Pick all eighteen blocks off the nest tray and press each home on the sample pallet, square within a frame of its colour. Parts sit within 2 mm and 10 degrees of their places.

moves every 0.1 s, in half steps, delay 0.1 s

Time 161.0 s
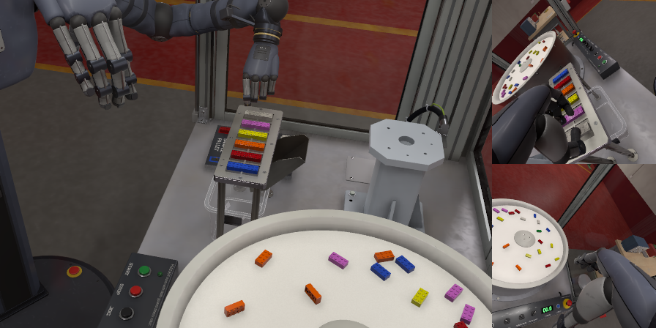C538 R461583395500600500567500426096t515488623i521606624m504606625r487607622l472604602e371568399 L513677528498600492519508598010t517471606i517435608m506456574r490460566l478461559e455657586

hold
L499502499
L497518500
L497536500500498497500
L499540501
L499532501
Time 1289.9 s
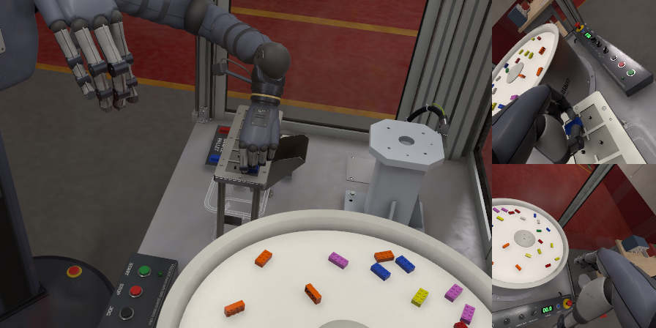C538 R461584395500600500567500426096t515488623i521606624m504606625r487607622l472604602e371569399 L511684477498600502519499598003t518467608i518442611m507455562r490456555l478458550e480643568

L493498502497500495500
L501484499504500504500
L499490499503500503500
L490502502496500496500
L493498502496500496500
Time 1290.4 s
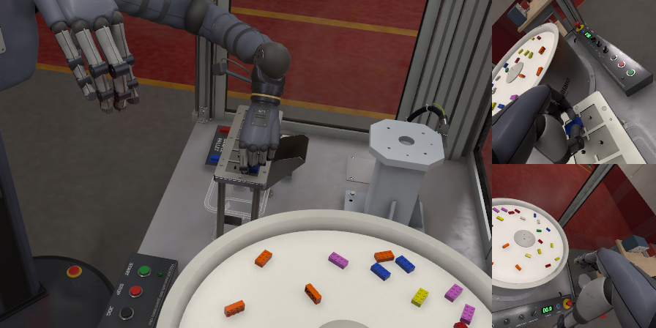C538 R461584395500600500567500426096t515488623i521606624m504606625r487607622l472604602e371569399 L511684477499600501519500598003t518466608i518441611m507455562r490456555l478458550e480643568

L500486497504500504500
L500490497504500504500
L490502502497500495500
L493498502497500495500
L503486497504502504500
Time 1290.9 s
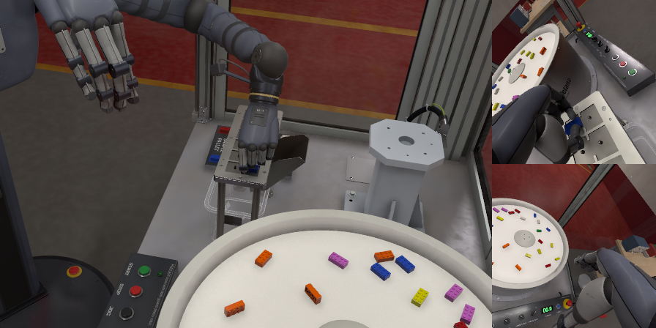C538 R461584395500600500567500426096t515488623i521606624m504606625r487607622l472604602e371569399 L511684478501600499518501598003t517466608i518441611m507455562r490456555l478458550e480643570

L500490497503502505500
L490504502496500496500
L493498502497500495500
L500486497504500504500
L501486496
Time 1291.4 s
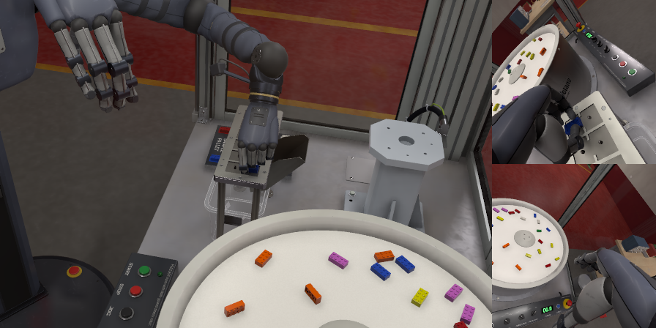C538 R461584395500600500567500426096t515488623i521606624m504606625r487607622l472604602e371569399 L511684478500600500519500598003t518466608i518441611m507455562r490456555l478458550e480643569

L499490499499500499500
L497492500497500495500
hold
hold
hold
L492500500497500497500
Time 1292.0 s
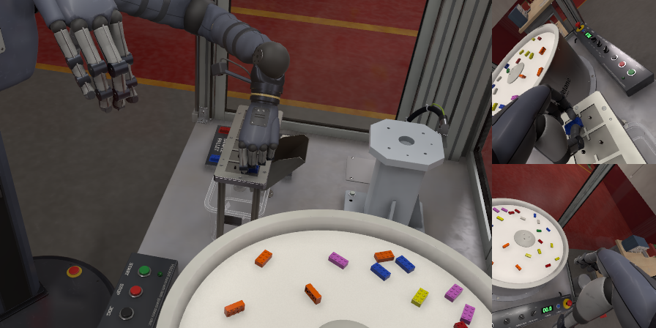C538 R461584395500600500567500426096t515488623i521606624m504606625r487607622l472604602e371569399 L511684477499600501519500598003t518466608i518441611m507455562r490456555l478458550e480643569

L490504502496500496500
L496494499501500501500
L503486494507500507500
L497494497503500503500
L489504501495500493500
